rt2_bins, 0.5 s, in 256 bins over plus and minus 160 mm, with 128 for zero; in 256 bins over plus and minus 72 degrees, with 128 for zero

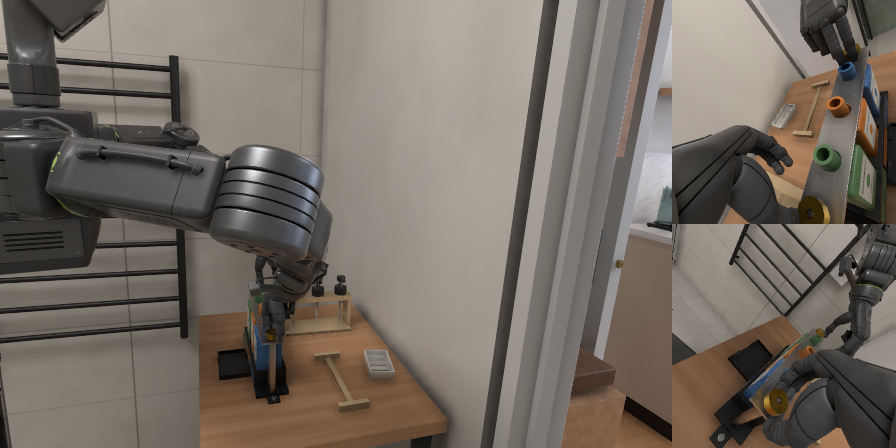R 404 -115 130, 1 -2 -100, 1 100 -2, 28, tips 12 19 104, 20 60 105, 5 59 105, -9 34 56, -18 33 50. L 467 96 132, 0 0 -100, -68 74 0, 39, tips 4 -11 104, 20 -63 106, 5 -62 105, -9 -34 55, -18 -33 50. Base. Camera 155 -821 517, 45 86 -23, 89 -45 4

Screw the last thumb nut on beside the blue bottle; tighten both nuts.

0 128 129 128 129 128 146 204 129 134 127 128 126 128 128 125 127 128 128 127 128 128 128 108 135 128 128 128 128 166 133 124 128 128 128 128 128 128 128 128 128 128 128 128 128 128 128 128
